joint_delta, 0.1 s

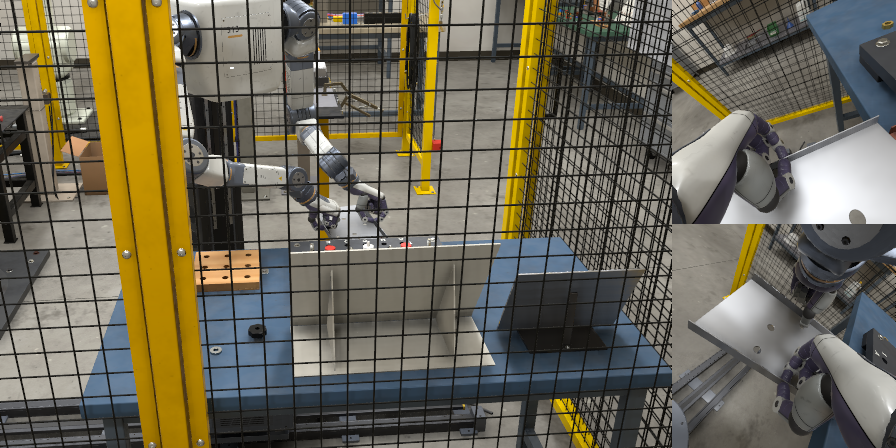R joints 40 17 -98 91 28 -35 27, 320 108 4, -9 6 -99, 38 92 2, 0, tips 18 40 107, 19 52 108, 6 45 63, -10 43 56, -22 41 51. L joints -17 12 -20 106 -34 -76 101, 379 248 6, 22 -7 -97, -39 -92 -2, 0, tips 18 -39 106, 20 -51 108, 6 -45 63, -10 -43 56, -22 -42 51. Torso joints 879. Base. Camera 1787 -1135 910, -68 60 -42, 66 75 0

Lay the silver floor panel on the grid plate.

R505502499498507502496500t502520485i504482484m500500501r500500500l500500500 L503497498499499498498500t503481487i504519483m500500500r500500500l500500500 B500500500
